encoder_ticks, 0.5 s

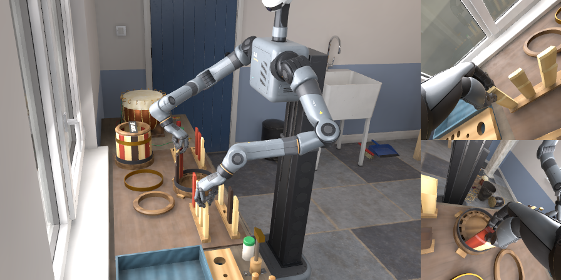R joints 45 29 -54 78 90 -88 -95, 485 -58 190, -1 0 -100, -77 64 1, 5, tips 16 36 123, 25 59 124, 6 57 125, -13 42 57. L joints -17 48 -9 108 31 -44 20, 471 410 180, 1 0 -100, -100 1 -1, 6, tips 16 -36 123, 25 -59 124, 6 -58 124, -13 -41 58. Torso joints 836. Base. Camera 794 1618 980, -24 -89 -40, -97 25 3
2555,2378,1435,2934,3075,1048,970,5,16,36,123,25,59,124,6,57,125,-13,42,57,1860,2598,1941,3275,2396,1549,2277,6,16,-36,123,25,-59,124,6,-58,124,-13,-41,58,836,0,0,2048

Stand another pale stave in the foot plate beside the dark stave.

2555,2379,1435,2935,3075,1048,971,6,17,35,123,25,60,124,6,58,125,-14,42,57,1847,2636,1976,3337,2435,1502,2287,0,22,-69,106,23,-40,116,6,-41,115,-13,-41,57,836,0,0,2048
